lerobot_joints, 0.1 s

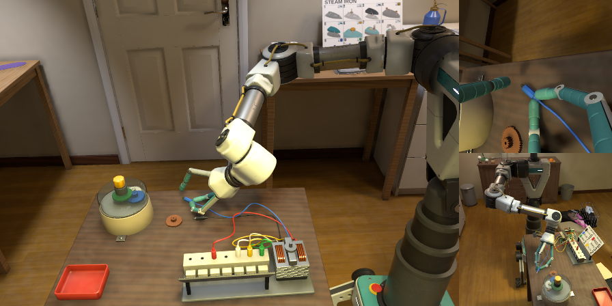R joints 89 14 -99 88 -139 93 108, 680 -33 9, 61 -35 -71, -61 35 -71, 28, tips 0 -47 199, 7 1 196, -7 2 196. Torso joints 289. Camera 506 773 719, 6 -83 -56, -100 -5 -4
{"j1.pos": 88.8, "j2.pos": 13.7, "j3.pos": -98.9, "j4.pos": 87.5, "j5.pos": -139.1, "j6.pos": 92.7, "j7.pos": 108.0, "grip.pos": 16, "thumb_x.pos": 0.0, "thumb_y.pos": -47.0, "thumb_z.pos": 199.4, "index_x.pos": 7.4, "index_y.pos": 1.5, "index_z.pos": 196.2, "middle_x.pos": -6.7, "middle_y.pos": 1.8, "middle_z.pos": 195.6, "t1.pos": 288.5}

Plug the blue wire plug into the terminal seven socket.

{"j1.pos": 90.6, "j2.pos": 13.8, "j3.pos": -96.9, "j4.pos": 88.0, "j5.pos": -136.7, "j6.pos": 94.1, "j7.pos": 107.1, "grip.pos": 7, "thumb_x.pos": 0.0, "thumb_y.pos": -46.6, "thumb_z.pos": 199.6, "index_x.pos": -1.5, "index_y.pos": 1.7, "index_z.pos": 193.6, "middle_x.pos": 2.3, "middle_y.pos": 1.4, "middle_z.pos": 192.4, "t1.pos": 288.6}
